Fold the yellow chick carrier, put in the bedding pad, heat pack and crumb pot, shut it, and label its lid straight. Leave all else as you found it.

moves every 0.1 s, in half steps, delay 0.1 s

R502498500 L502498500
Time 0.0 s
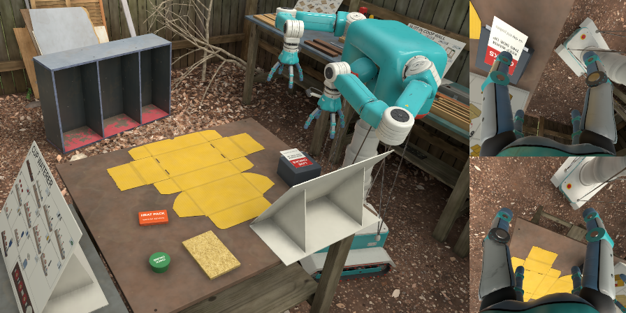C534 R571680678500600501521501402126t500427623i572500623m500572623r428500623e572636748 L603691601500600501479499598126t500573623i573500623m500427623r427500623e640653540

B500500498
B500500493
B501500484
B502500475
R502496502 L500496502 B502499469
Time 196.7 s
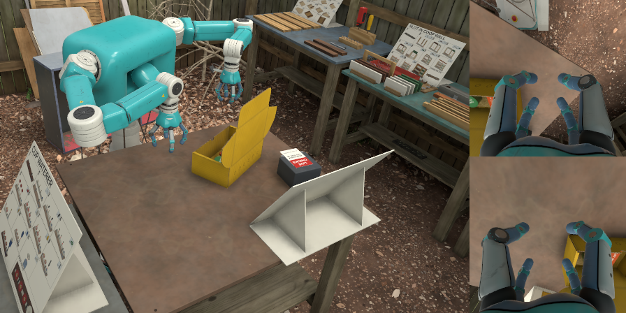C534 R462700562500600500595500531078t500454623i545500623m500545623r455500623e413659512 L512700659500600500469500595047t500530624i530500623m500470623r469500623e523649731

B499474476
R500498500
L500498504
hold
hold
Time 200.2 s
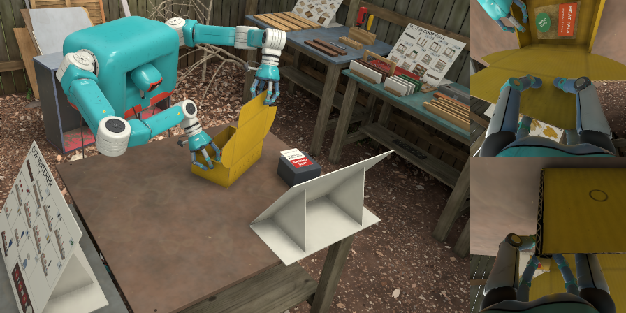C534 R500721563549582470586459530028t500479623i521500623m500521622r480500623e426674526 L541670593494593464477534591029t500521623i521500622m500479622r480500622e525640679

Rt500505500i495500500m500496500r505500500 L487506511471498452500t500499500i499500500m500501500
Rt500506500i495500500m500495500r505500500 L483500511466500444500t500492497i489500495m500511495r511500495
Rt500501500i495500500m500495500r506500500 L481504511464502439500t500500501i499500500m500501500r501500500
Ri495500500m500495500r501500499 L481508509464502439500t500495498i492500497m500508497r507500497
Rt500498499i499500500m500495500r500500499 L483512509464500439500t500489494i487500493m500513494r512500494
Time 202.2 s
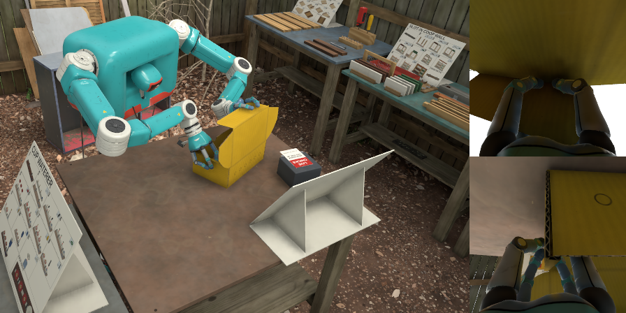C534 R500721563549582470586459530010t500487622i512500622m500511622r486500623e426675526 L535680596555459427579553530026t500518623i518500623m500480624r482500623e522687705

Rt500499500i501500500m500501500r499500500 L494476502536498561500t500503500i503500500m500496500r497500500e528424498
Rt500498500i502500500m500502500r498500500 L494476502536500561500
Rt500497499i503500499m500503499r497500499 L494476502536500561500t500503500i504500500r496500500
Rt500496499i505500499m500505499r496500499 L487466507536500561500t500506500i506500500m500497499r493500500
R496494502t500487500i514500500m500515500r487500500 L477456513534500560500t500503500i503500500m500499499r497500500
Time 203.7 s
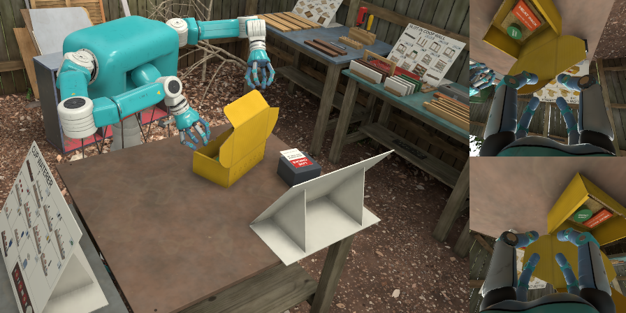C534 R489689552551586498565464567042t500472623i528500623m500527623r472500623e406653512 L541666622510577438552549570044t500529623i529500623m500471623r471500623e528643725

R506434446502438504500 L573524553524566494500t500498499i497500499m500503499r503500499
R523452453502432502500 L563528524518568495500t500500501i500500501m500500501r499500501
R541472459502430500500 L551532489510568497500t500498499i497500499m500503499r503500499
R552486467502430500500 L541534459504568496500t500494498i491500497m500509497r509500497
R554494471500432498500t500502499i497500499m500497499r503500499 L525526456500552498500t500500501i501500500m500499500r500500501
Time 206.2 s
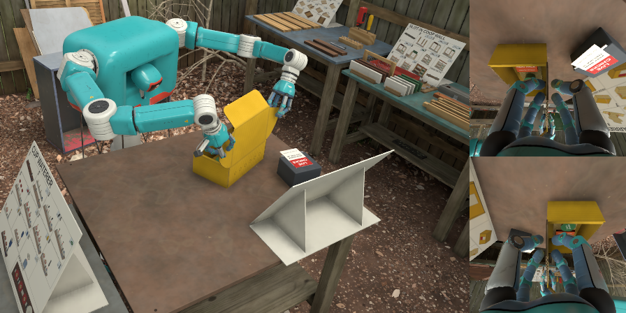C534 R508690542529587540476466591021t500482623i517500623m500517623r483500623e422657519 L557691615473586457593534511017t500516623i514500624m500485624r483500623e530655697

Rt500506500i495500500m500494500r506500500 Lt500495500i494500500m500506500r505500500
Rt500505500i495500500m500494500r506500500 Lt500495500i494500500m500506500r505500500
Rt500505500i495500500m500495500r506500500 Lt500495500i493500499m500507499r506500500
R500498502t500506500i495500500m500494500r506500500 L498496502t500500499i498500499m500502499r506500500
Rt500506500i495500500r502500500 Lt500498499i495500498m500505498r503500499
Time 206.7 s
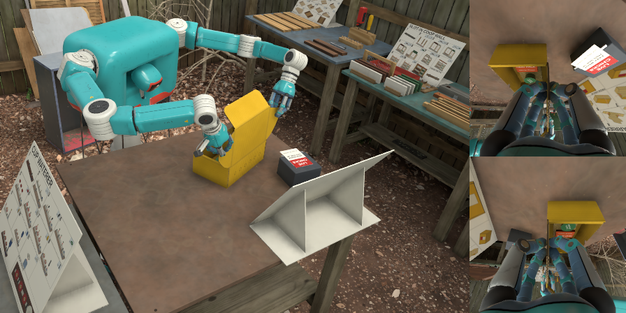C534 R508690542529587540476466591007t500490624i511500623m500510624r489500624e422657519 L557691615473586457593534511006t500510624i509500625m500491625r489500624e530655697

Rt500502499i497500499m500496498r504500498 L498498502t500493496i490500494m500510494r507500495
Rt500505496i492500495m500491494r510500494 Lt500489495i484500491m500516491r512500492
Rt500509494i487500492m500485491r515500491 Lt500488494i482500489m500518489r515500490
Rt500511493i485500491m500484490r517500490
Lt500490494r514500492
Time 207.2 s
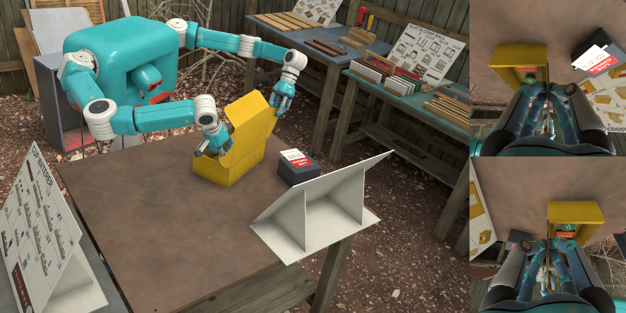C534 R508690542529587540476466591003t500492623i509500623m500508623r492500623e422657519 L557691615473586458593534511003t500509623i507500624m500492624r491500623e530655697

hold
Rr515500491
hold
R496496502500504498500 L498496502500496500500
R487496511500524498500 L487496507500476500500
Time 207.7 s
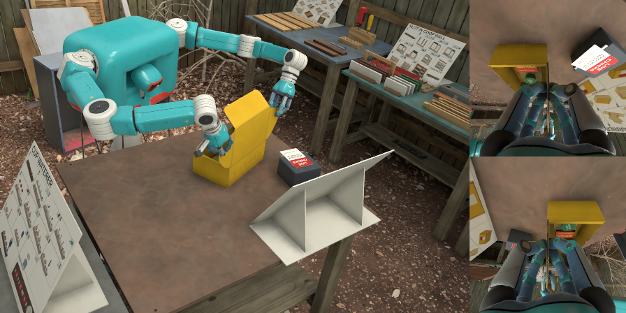C534 R508690542530587540476466591002t500492623i508500623m500508623r492500623e422657519 L557691615473587458593534511003t500509623i507500624m500492624r491500623e530655697

R481496521500548500500 L475496512500452500500
R476496526500558500500 L465496514498442502500
R478496529502560498500 L465496510498440502500
R482498531504560498500 L464498504498438502500
R486498533502560500500 L464498500498440502500e498482532
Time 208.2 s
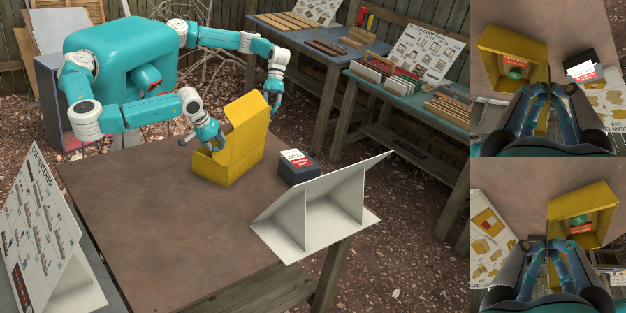C534 R504691547545586523519466592003t500492623i508500622m500508623r492500623e412656514 L551691618495586450579534551003t500509623i507500624m500493624r491500623e530656712

R490498535502562500500 L464498496498440502500
R494498536502562500500 L464498492498440502500
R498498534502562500500 L465498488498438502500
R504498534502560500500 L467498484500440502500
R506500534502560498500 L469498482498440502500
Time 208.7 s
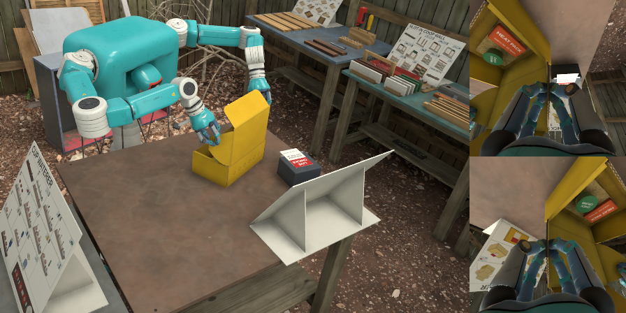C534 R502691554551586498561465571003t500492623i508500622m500508623r492500623e415654515 L544691617521586452543536583003t500509623i507500624m500493624r491500623e530652715

R506500532500558498500 L471500482498442502500m501516490
R508502533498556496500 L473502482496444500500
R510502531498554494500 L475502480494448496500
R504506526497546490500 L475506484493454491500
R500510524493538486500e538508533 L475510490491462489500
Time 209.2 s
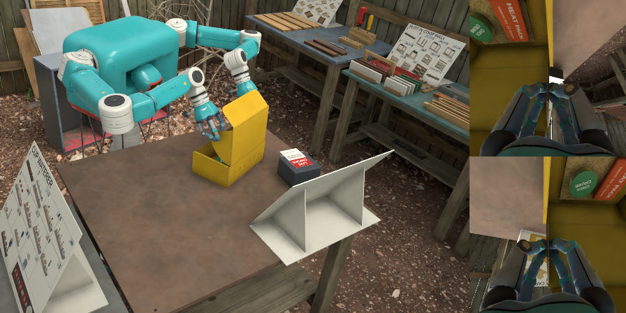C534 R504691563547583470588461527003t500492623i508500622m500508623r492500623e430655524 L536692612545583467493540591003t500509623i507500624m500493624r491500623e531653702

R490518523487524479500e523510520 L474518500485476481500
R481526521482512473500 L473526508482488473500
R477530517480504469500 L473530514480496469500
R477530517478502468500 L477532515478498466500
R479534515478500468500 L481536515480500467500
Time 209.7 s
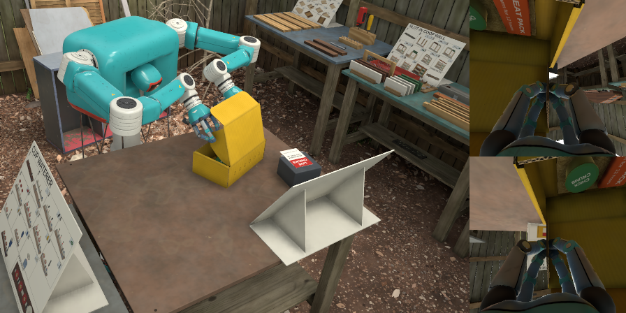C534 R500697568559565452580443521003t500492623i508500622m500508623r492500623e435659529 L530697614566565463490557581003t500509623i507500624m500493623r491500623e530659697

R481536513478498468500 L483538513480500467500e492544499
R483536509478498468500 L485540511480500467500e490544497
R485534509478500470500 L485538511482502469500m501516491
R489520507485500481500 L489524507489502481500
Lm501516490
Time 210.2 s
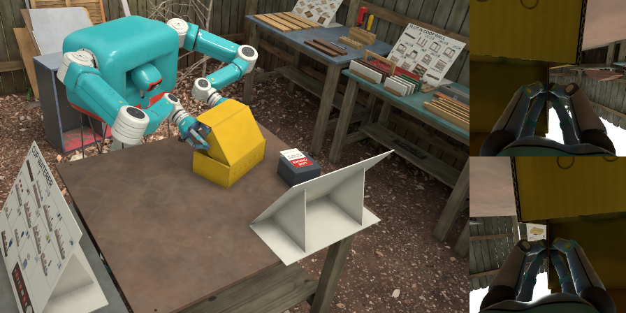C534 R496706571574535442561429534002t500492623i508500622m500508623r492500623e437668534 L526706617580536452509572569003t500509623i507500624m500493624r491500623e528670698

R498496500 Lm501516490
Lm501516490
Lt500492496i487500493m501512493r511500494
Lt500497499i496500498m500504498r504500498
Lt500501500i501500500m500499500r499500500
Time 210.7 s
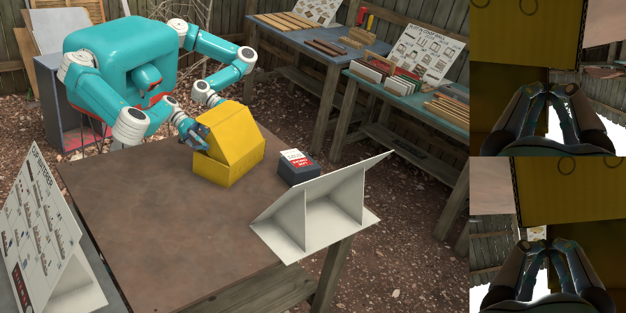C534 R496706570574534442560428535003t500492623i508500622m500508623r492500623e437669534 L526706617580534452510572568003t500509623i507500624m500492624r491500623e528672698

Lt500502500i502500500m500498500r498500500
Lt500503499i503500499m500497499r497500499
Lt500504499i504500499m500496499r496500499
Lt500513499i515500499m500487499r488500499
Lt500516500m500486500r487500500
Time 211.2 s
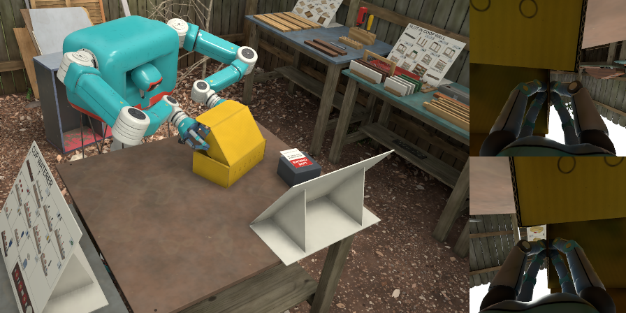C534 R496705570574534442560428535003t500492623i508500622m500508623r492500623e437669534 L526706617580535452510572569013t500514623i511500623m500488623r486500622e527672698

Lt500515500i511500500m500490500r490500501
Lt500510500r496500501
Ri488500492m499485491r514500492 Lt500504500
Rm499485491 Lt500496500
Rm499485491 L498496504t500493500
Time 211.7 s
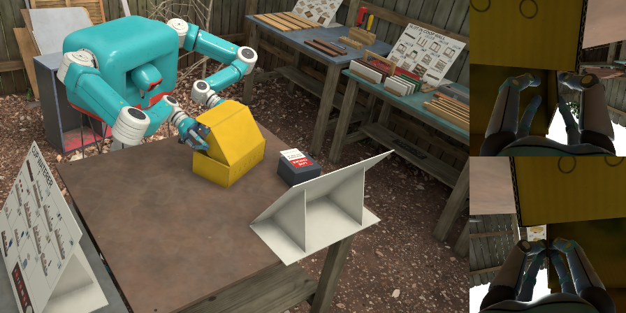C534 R496705570574534442560428535003t500492623i508500622m500508623r492500623e437669534 L526706617580535452510572569042t500531623i524500623m500477623r476500623e527672698

Rm499485491 L481494517500500498500
Ri488500493m499485491 L466492530
Rm499485491 L467492538504500502500
Rm498485491 L485492543507500509500
Rm498485491 L513492549513500519500e512466555
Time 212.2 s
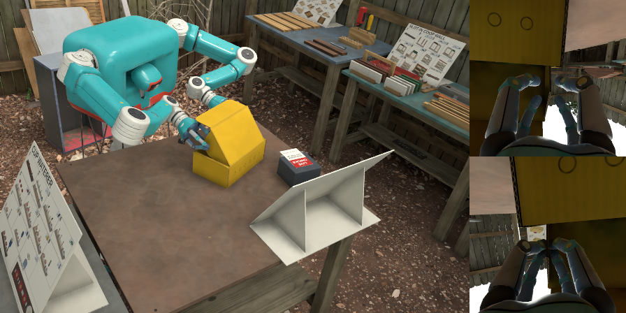C534 R496705570574534442560428535003t500492623i508500622m500508623r492500623e437669534 L520705623580537453510570570035t500524623i524500623m500476623r476500623e527673699

Rm498485491 L533490552520500527500t500500501e515444573
Rm498484491 L539480545527500540500e511422571
Rm498484491 L534466534535500550500t500505500i505500500m500495500r495500500
Rm498484491 L519442521535504552500m500494500r494500500
Rm498484490 L505420512533508550500t500503500i503500500m500496500r496500500
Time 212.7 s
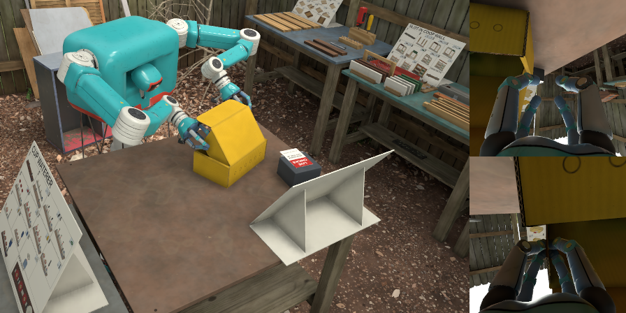C534 R496705571574534442560428535003t500492623i508500622m500508623r492500623e438669534 L528701635561571466489551585040t500527623i527500623m500474623r474500623e530657716

Rm498484490 L496406504529510546500t500508500i509500500m500491500r491500500
Rm498484490 L490406493525512542500t500504500i505500500m500496500r496500500
Rm498484490 L482422473522510534500t500511500i512500500m500489500r489500500
Rm498484490 L473442452518506527500t500503500i504500500m500496500r496500500
Rm498484490 L465466430513504521500t500510500i510500500m500489500r490500500
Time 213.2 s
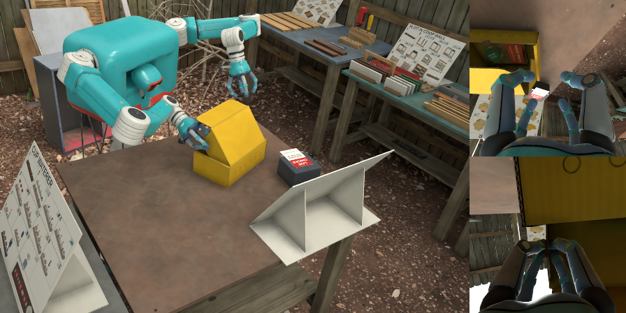C534 R496705571574534442560428535003t500492623i508500622m500508623r492500623e438669534 L526681633530593480483526595056t500535623i535500623m500466623r465500623e529638714

Rm498484490 L462482413509502515500t500503500i503500500m500496500r496500500
Rm498484490 L460490405507500511500t500511500i511500500m500489500r489500500
Rm498484490 L460490403507500509500t500503500i504500500m500496500r496500500
Rm498484490 L458490403505500510500t500510500i511500500m500490500r489500500e467488392
Rm498484490 L462490409505500510500t500516500i516500500m500484500r484500500
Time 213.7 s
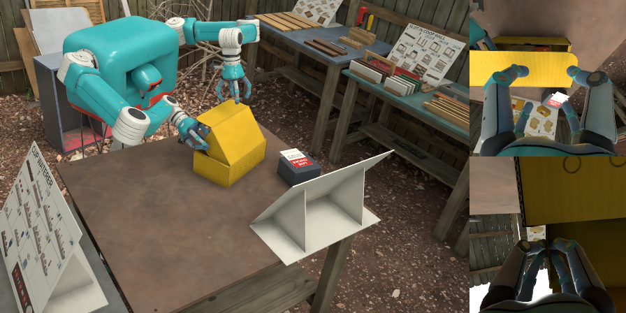C534 R496705571574534442560428535003t500492623i508500622m500508623r492500623e438669534 L516675610516598489482513597079t500546623i546500623m500454623r454500623e527635685

Rm498484490 L476494444i516500500m500484500r484500500
Ri489500494m498484490
Rt499510494m498484490
Rt499510494m498484490
Rt499510494m498484490 Lt500501500
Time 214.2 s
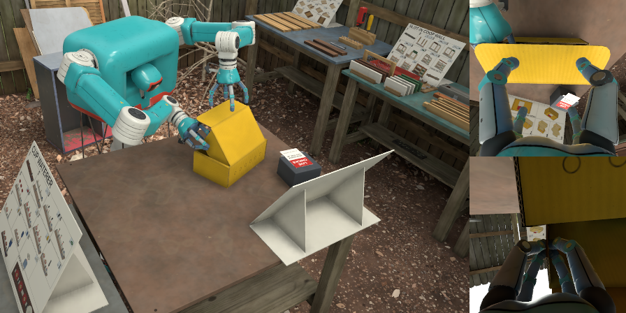C534 R496705571574534442560428535003t500492623i508500622m500508623r492500623e438669534 L511675598512599492481510598111t500562623i563500623m500437624r437500624e521634672

Rt499510494m498484490
Rt500508495i491500495m498488493r511500494 L500500500
Rt500503499i497500499m499496498r504500498 L502512502
Rt500499500i501500500m500501500r499500500 L504524504
Rt500498500i502500500m500502500r498500500 L508530507500502500500
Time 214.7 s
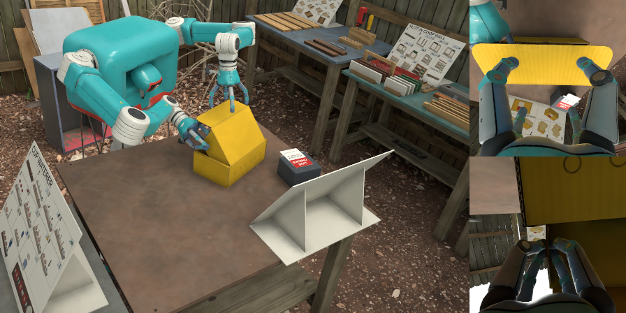C534 R496705570574534442560428535004t500491623i509500623m500509623r491500623e438669534 L511677598512599492481510598113t500563623i563500623m500437624r437500624e522635672

R496498504500498500500t500497500i503500500m500503500r497500500 L508530507
R479494515500492500500t500496500i504500500m500504500r496500500 L504518504
R462490526500486502500t500487499i513500500m500513499r487500499
R453490515502486506500t500485499m500513499e487488481
R454492491507488513500t500486499i510500501m500510500r490500500e470478466
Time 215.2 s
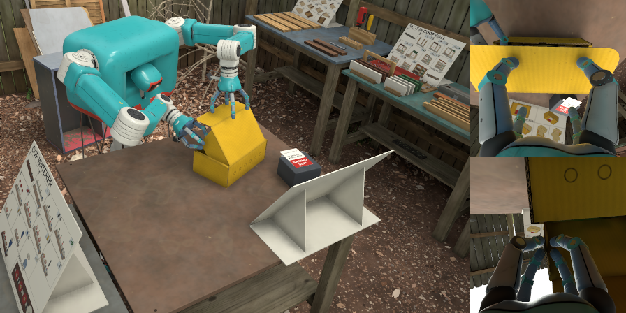C534 R490705574577535447559429539023t500481623i517500622m500517623r483500623e437669533 L513682599511599492482510598113t500563623i563500623m500437624r437500624e523638674

R462490465512494525500t500496501e450466445
R467488448518498535500t500501501e434452438
R480484445521494547500i502500500
R494482445521486553500t500497500i506500500m500504500r494500500
R520484443507464545500i506500500m500505499
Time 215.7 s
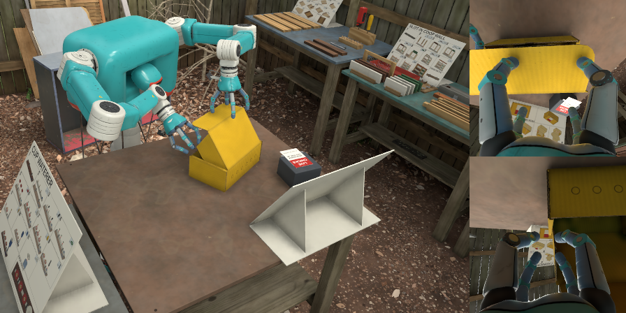C534 R482703563565565460576446535039t500474623i524500623m500527624r476500623e423658520 L513682599511599492482510598112t500563623i563500623m500437624r437500624e523638674

R542488439494444530500t500497500i504500500m500503499r496500500
R554492435485432521500t500493500i508500500m500509499r492500500
R556496436483426519500t500496500i504500500m500506500r496500500
R554498439483430515500t500490500i510500500m500511500r490500500e480458497 Lt500500499e500502504
R550498443485436513500i508500500m500510500r492500500
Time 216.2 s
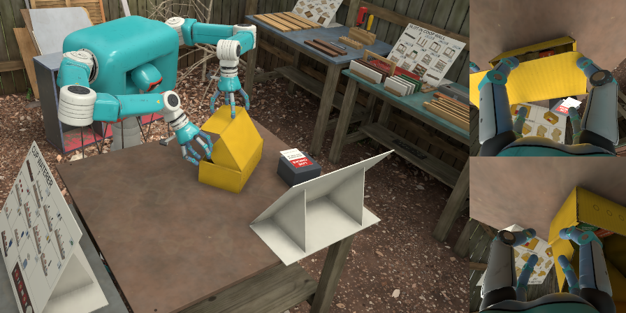C534 R493702548559579485561468572054t500467623i533500623m500534623r467500623e407644512 L513682599511599492482510598112t500563623i563500623m500437624r437500624e523638674

R547496449485440513500t500494500i507500500m500506500r493500500e513470509
R545496451485442513500t500493500i508500500m500507500r492500500e525482512
R547496451485442513500t500498500i503500500m500501501r497500500
R551498453485442513500t500491500i509500500m500508501r491500500
R555502460485442513500t500498500i502500500m500501500r498500500 Lt500501501
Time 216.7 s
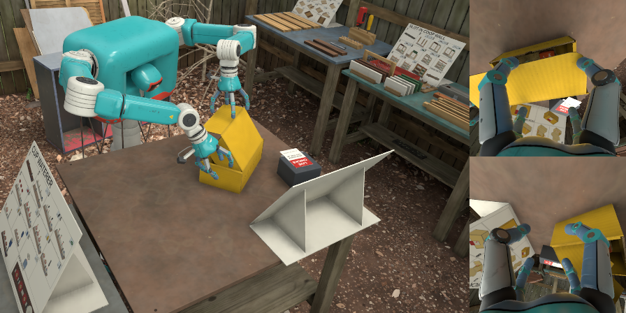C534 R507702533549587507510486599074t500457624i543500623m500544623r457500623e411638515 L513682599511599492482510598112t500563622i563500623m500437624r437500624e523638674

R559510482487450511500t500491500i509500500m500508500r491500500
R566518508489462507500t500495500i503500500m500502500r497500500
R570524537494478504500t500491500i510500500m500510500r490500500
R572530559t500493500i504500500m500504500r496500500
R574532569498500500500t500492499i510500499m500510499r490500499e577526571
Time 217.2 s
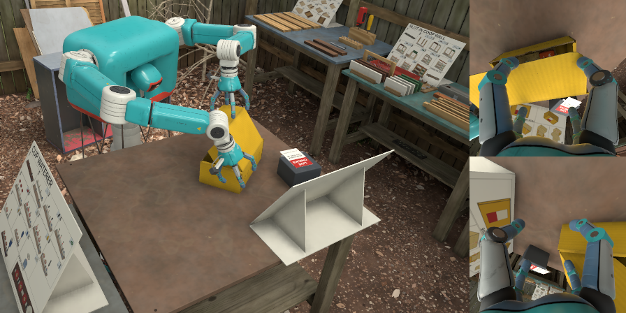C534 R523706533538591516477493597091t500447624i551500624m500551624r449500624e431647525 L513682599511599492482510598113t500563623i563500623m500437624r437500624e523638674

R573534573t500488499i513500499m500515499r487500499e579526583
R550524555m500519499r488500500 Lt500499500
R519508521t500494500m500511499
Rt500499500m500505499 Lt500499500
R498498500 Lt500499500
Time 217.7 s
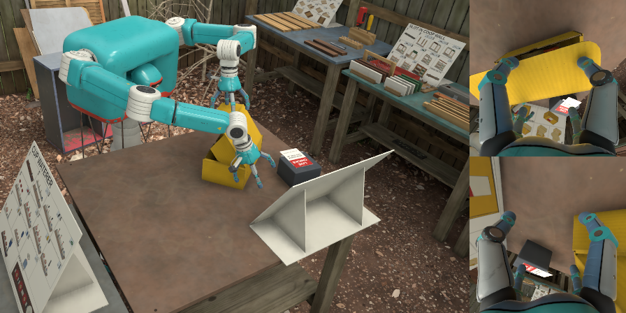C534 R538713547538591515477493597122t500432623i566500623m500568623r433500623e446653541 L513682599511599492482510598113t500563623i563500623m500437624r437500624e523638674

hold
R506504496m500501499 Lt500499500
R517514487
R515524489m500499500
R500532494m500498501
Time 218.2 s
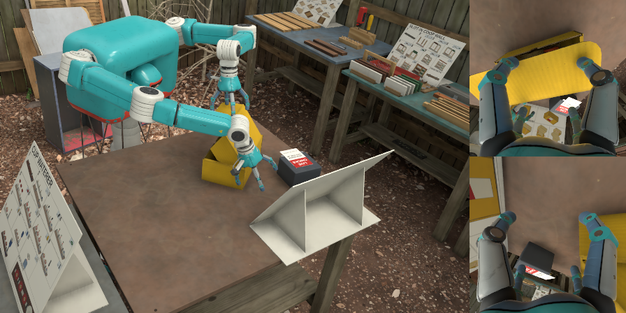C534 R540716545538591515477494597123t500433623i566500623m500569622r433500623e448655544 L513682599511599492482510598112t500563623i563500623m500437624r437500624e523638674

R488526495
R478514495
R472504494m500499500
R468498494
R468496494
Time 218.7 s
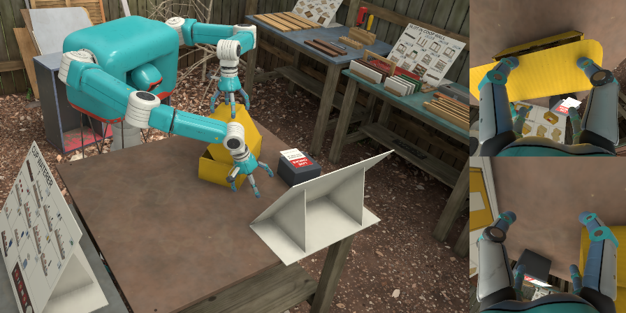C534 R537721544538591515477494597120t500433623i566500623m500567623r433500623e445658541 L513682599511599492482510598113t500563623i563500623m500437624r437500624e523638674

R470496496
R470496496
R468498496
R476498496m500501500
hold
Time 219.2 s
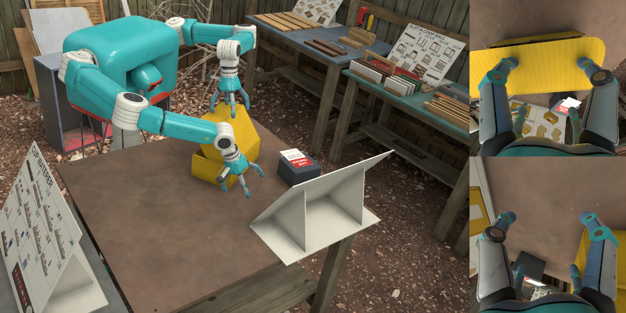C534 R528721542539591515477494597120t500433623i566500623m500566623r433500623e438655532 L513682599511599492482510598113t500563623i563500623m500437624r437500624e523638674

hold
R519494509500488500500m500501500
R539492523500480500500
R543494543500484500500
R538496557e545500553
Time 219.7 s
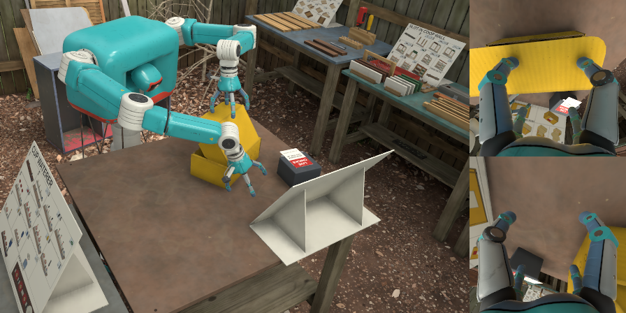C534 R533721545537591519468493595121t500433623i566500623m500567623r433500623e441657535 L513682599511599492482510598113t500563623i563500623m500437624r437500624e523638674

R536496563498498500500e540498555
R532496564 L498500502
R516500555 L487510507498494498500
R503500538 L479522511498486496500
R497498520 L479528511498486496500
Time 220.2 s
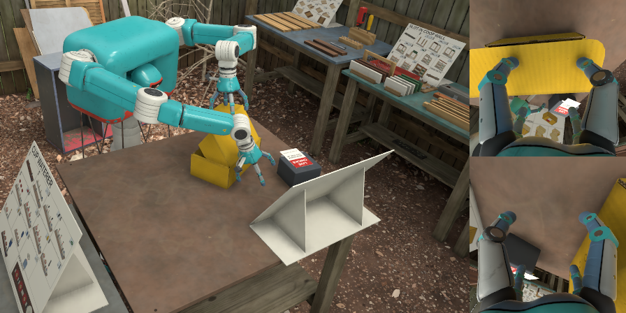C534 R540721561536591518467494594121t500433623i566500623m500568623r433500623e450658548 L511684600513599492479511597112t500562623i563500623m500437624r437500624e523639674

R497496508 L486532507496490498500
L498536502498494498500
L508536497498498498500
L513536493498500496500
L513538493496500496500
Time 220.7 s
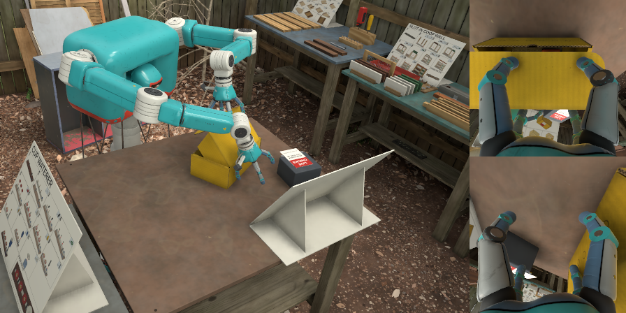C534 R540721562536591518467494594121t500433623i566500623m500568623r433500623e450658548 L510693600516598491473513596112t500563623i563500623m500437624r437500624e524643675

L515536491498500498500
L517536491502500504500i499500500e498518494
L517532491504500506500e498516496
L514528493504500506500e497516492
L510518495
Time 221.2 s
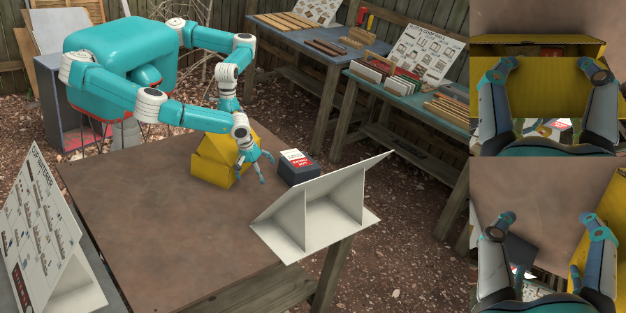C534 R540721562536591518467494594121t500433623i566500623m500567623r433500623e450658548 L514702598513599493473510596113t500563623i564500623m500437624r437500624e524648673

hold
L500502500r501500500
Lt500498501i497500501
Rm500500499 L500502502
L496510504m500501500r502500500
L491520507
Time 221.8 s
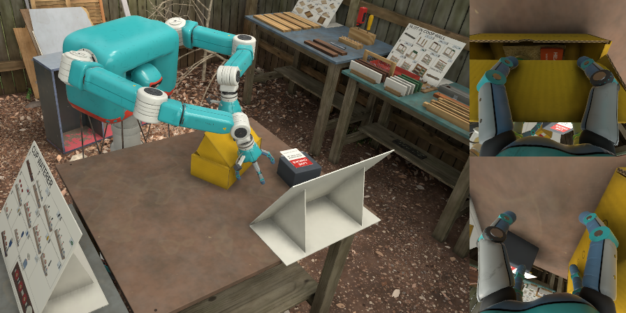C534 R540721562536591519467494594120t500433623i566500623m500567623r433500623e450658548 L515704598512599493473510596114t500564623i564500623m500437623r436500623e523649673

L485524511502500504500
L479526513505500510500t500498500i497500500m500502500r504500501
Rm500502500 L479524513509500519500
Rm500502500 L481524513512500525500
L485524511514498525500m500505501r508500502
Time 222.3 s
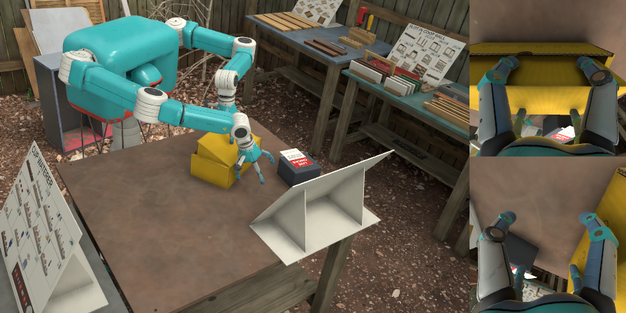C534 R540721562536591519467494594120t500433623i566500623m500566623r433500623e450658548 L512709600508600495473507596116t500563623i563500623m500434622r433500622e524653673

R500496498 L489524507515498523500t500497500r511500503
R499486486 L494516504509500517500i497500501m500507502r512500503
R500476474 L496502504501500508500t500501500i500500501m500506502r510500503
R500472468m500499500 L494488504496500498500i502500500m500506502r511500503
R500474472 L494472504493500489500
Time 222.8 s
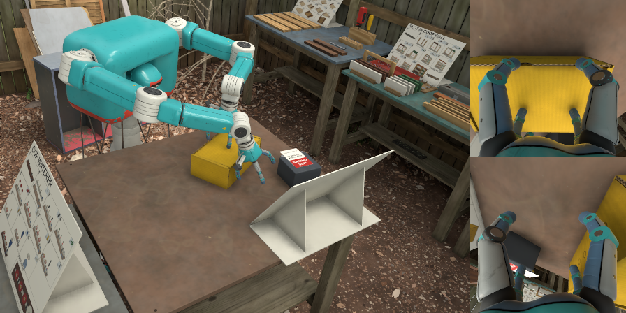C534 R540719559536591518467494594121t500433623i566500623m500567623r433500623e450657547 L510712601495600503472495596111t500561623i561500624m500437623r434500622e523656672

R499480482 L496472502495500490500m500499500r503500501
L496486502r496500499
L498496502m500497499r494500499
Lr495500499
R496492500 L500492502
